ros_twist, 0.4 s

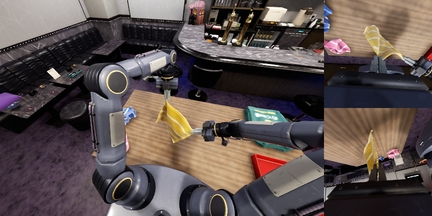R 388 -82 246, 8 77 -63, -96 22 15, 3. L 488 99 376, -26 -9 -96, 4 -100 9, 3. Base. Camera 48 19 823, 63 16 -76, 25 -97 0

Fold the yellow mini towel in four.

right_twist: {linear: {x: -0.014, y: -0.033, z: 0.039}, angular: {x: -0.33, y: 0.08, z: -0.14}}
right_gripper: {position: 0.000}
left_twist: {linear: {x: 0.010, y: 0.007, z: -0.050}, angular: {x: 0.04, y: 0.14, z: 0.64}}
left_gripper: {position: 0.005}
cmd_vel: {linear: {x: 0.000, y: 0.000}, angular: {z: 0.000}}
